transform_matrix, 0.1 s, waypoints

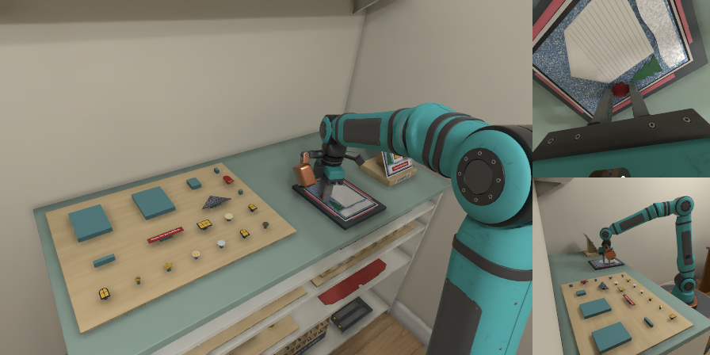R 496 -478 808, 0 0 -100, -70 71 0, 28. Camera 247 365 1417, 40 -73 -55, -85 -52 8
matrix: -0.712 -0.703 0.000 0.496 -0.703 0.712 0.005 -0.478 -0.003 0.003 -1.000 0.808; gripper: 0.028

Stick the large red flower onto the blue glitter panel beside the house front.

matrix: -0.706 -0.708 -0.003 0.497 -0.708 0.706 -0.001 -0.478 0.003 0.002 -1.000 0.808; gripper: 0.031
